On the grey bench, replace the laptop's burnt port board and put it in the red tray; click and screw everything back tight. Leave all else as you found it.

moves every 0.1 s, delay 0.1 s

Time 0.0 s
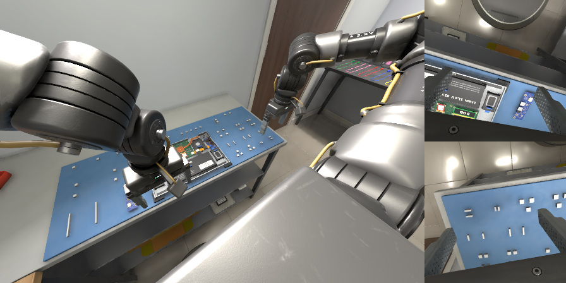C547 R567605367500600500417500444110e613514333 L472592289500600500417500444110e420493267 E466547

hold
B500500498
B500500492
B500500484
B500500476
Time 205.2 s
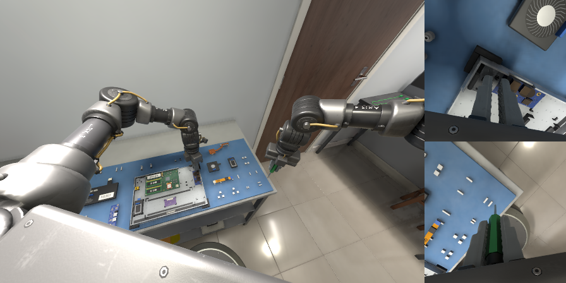C548 R568635331500600500592500462016e615543300 L479666350503599483555484418010e428565343 E514548

hold
L500501500
hold
L500502499
L500502499
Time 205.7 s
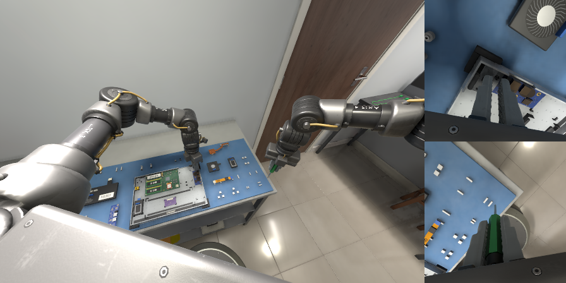C548 R568635331500600500592500462016e615543300 L479666350503599483555484418010e428565343 E514548

L500503499
hold
L500502500
L500501500
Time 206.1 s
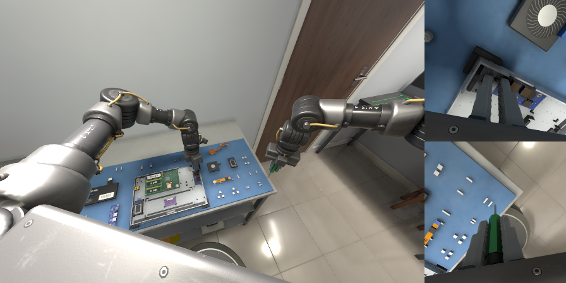C548 R568635331500600500592500462016e615543300 L479667350503599483555484418010e428565343 E514548

hold
L500500500
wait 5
L500500500500500500497
hold
hold
hold
L500502501499500500497
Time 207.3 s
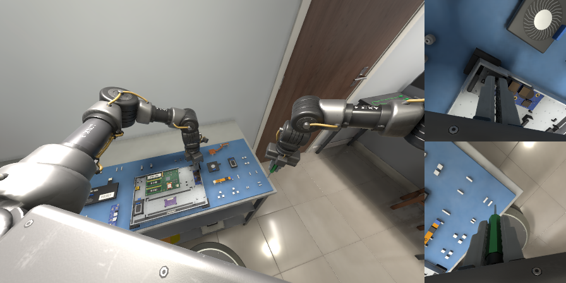C548 R568635331500600500592500462016e615543301 L479667350503599484555485418004e428565344 E514548

hold
hold
hold
L500500500
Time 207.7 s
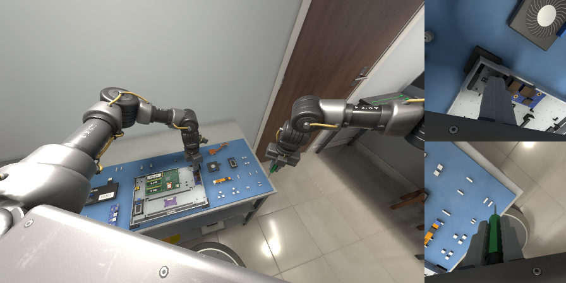C548 R568635331500600500592500462016e615543300 L479666350503598483555484418000e429565343 E514548

hold
hold
hold
hold
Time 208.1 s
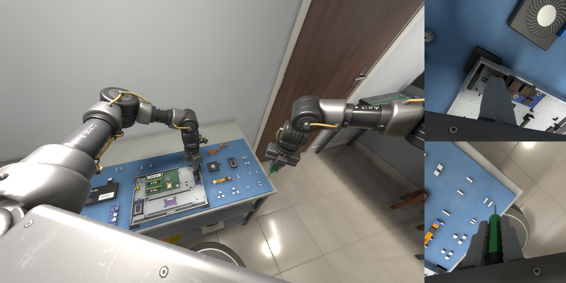C548 R568635331500600500592500462016e615543300 L479666349503598483555484418000e429565343 E514548

hold
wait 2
L500500500500500500510
hold
hold
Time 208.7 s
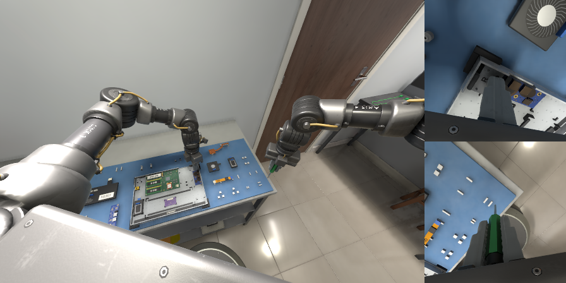C548 R568635331500600500592500462016e615542300 L479666350503598483555484418000e429565343 E514548

hold
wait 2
L500501499
L500503499
L500503499501500500500
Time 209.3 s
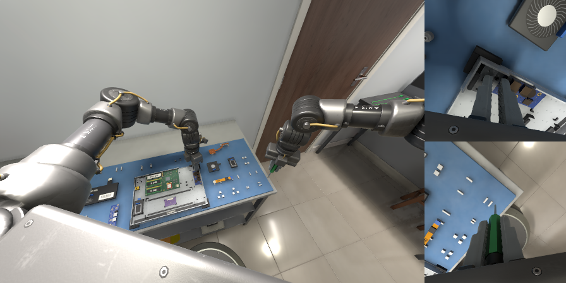C548 R568635331500600500592500462016e615543300 L479666350503598483555484418010e429565343 E514548

L500500500500500500500
hold
L500500500500500500500
L500500500
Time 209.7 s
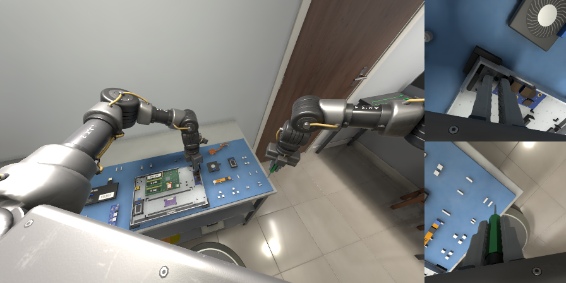C548 R568635331500600500592500462016e615543300 L479667349503598483555484418010e429565343 E514548

hold
hold
L500500500500500500497
hold
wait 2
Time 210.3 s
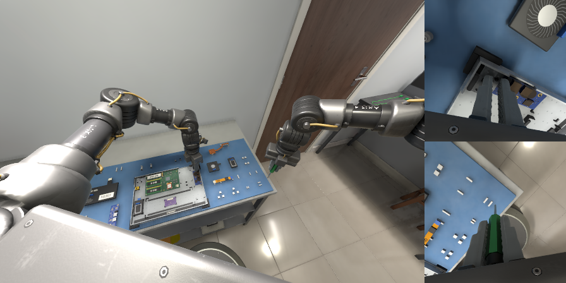C548 R568635331500600500592500462016e615543300 L479667349503599483555484418006e429565343 E514548

hold
hold
L500499500
L500498500
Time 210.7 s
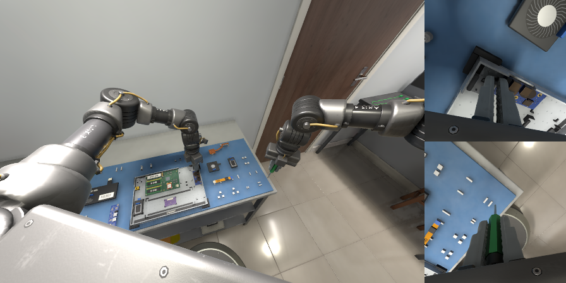C548 R568635331500600500592500462016e615543300 L479667349503599483555484418005e429565343 E514548

L500497500
L500497500
hold
L500499500
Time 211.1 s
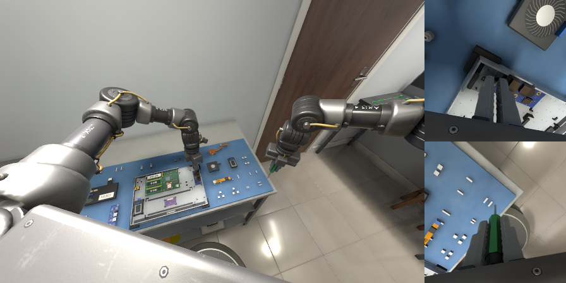C548 R568635331500600500592500462016e615543300 L479666349503599483555484418005e428565343 E514548

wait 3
L500495500
L499490502
L494488511502500501500
L487490522504501503500
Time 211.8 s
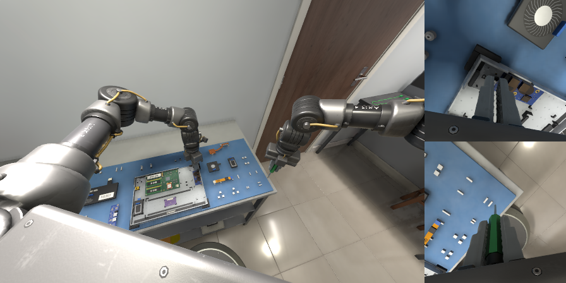C548 R568635331500600500592500462016e615543300 L479664350503599483555484418005e428563343 E514548

L480494534506501504500
L478498541507501504500
L480503537506500504500
L485506527505500503500
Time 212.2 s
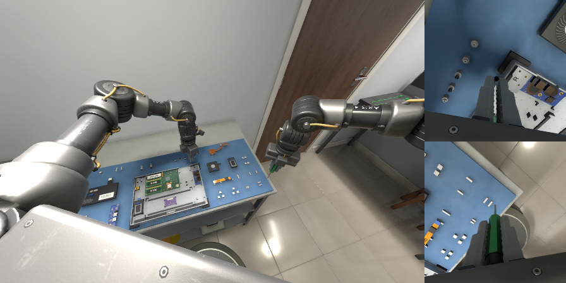C548 R568635331500600500592500462016e615543300 L472661363498600491555493417005e427560344 E514548

L492509514
L497509504
L499507500
hold
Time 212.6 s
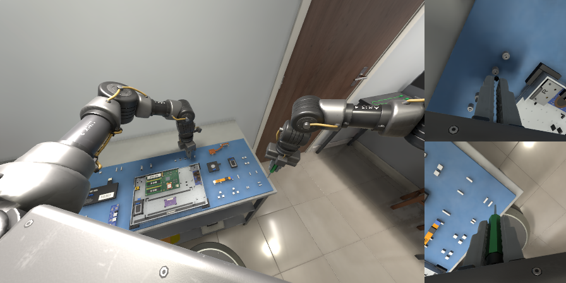C548 R568635331500600500592500462016e615543300 L468664370496600495555498417005e429561344 E514548

hold
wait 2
L500500500
L500501500
L500502500
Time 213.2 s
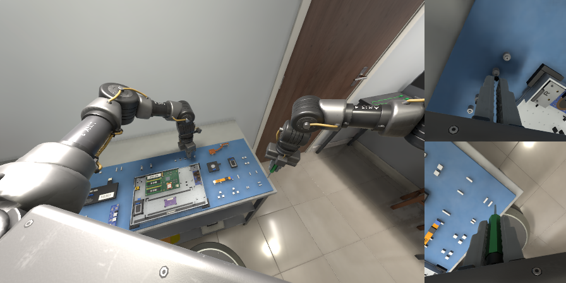C548 R568635331500600500592500462016e615543300 L468665370496600495555498417005e429562344 E514548

L500503500
hold
L500502500
L500502500
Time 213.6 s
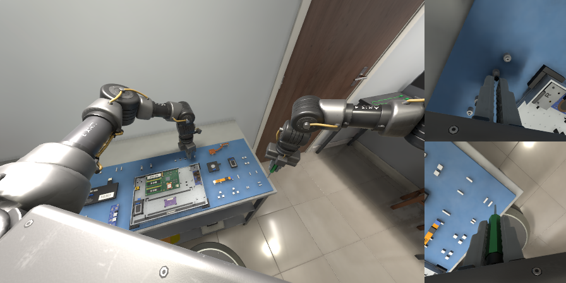C548 R568635331500600500592500462016e615543300 L468666370496600495555498417005e429563344 E514548

L500503499
L500503499
L499503500
L500500500
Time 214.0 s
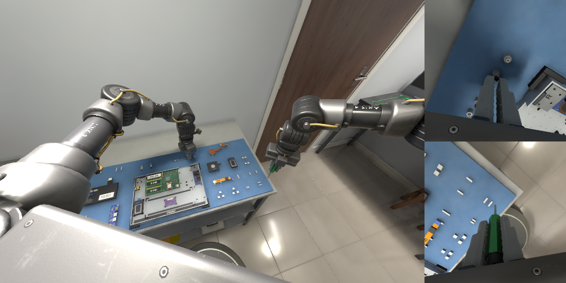C548 R568635331500600500592500462016e615543300 L468667370496600495555498417005e430563344 E514548

hold
hold
hold
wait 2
L499500499
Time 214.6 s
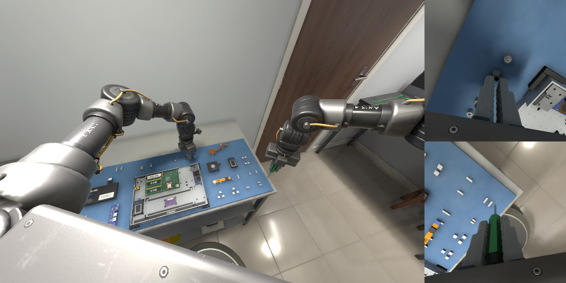C548 R568635331500600500592500462016e615543300 L468667370496600495555498417005e430563344 E514548

L499501499
hold
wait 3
L500501500
hold
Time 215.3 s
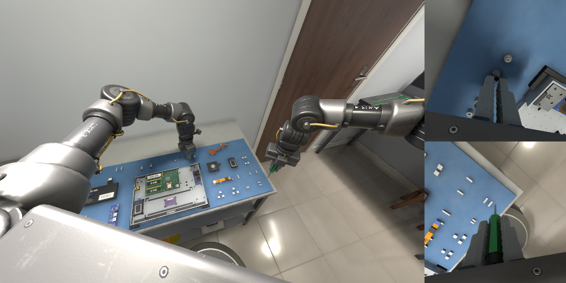C548 R568635331500600500592500462016e615543300 L467667370496600495555498417005e429563344 E514548

L500502500
hold
hold
L500500499500501500504
